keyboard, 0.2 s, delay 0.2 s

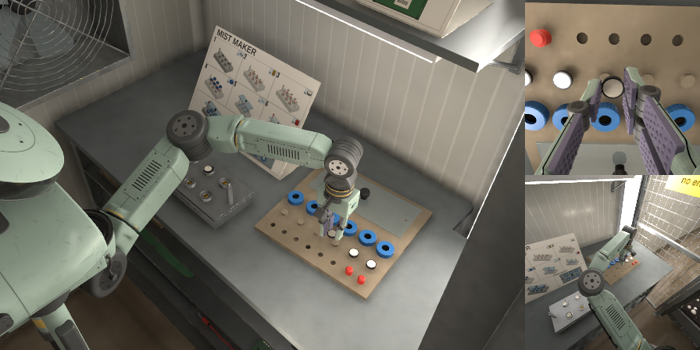R 171 1006 804, 0 100 0, -78 0 62, 23. Camera 1074, 0 71 70, 100 0 0

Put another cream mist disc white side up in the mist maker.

> a42 r23 w21 x6
